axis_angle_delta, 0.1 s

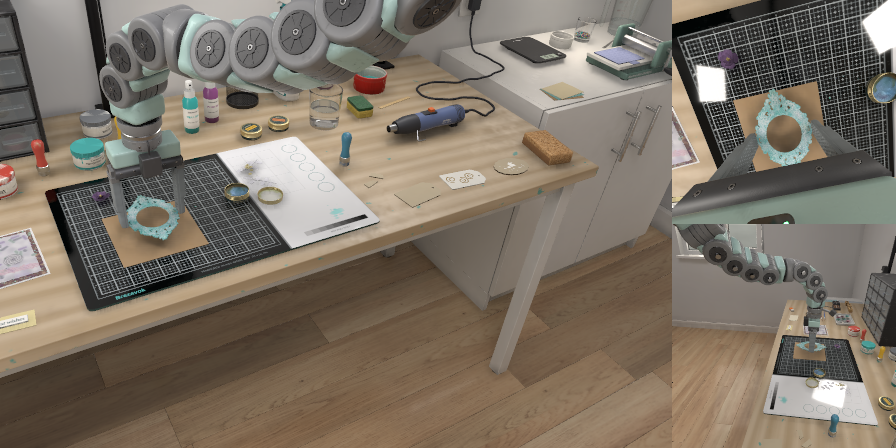R 554 242 45, 0 0 -100, -3 -100 0, 90. Base. Camera -346 482 716, 65 -46 -60, -54 -84 7

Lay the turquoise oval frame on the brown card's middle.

position: -0.5 0.2 -2.1; rotation: 0.60 -0.55 0.58 0.2; gripper: 8.8
base: 0.0 0.0 0.0
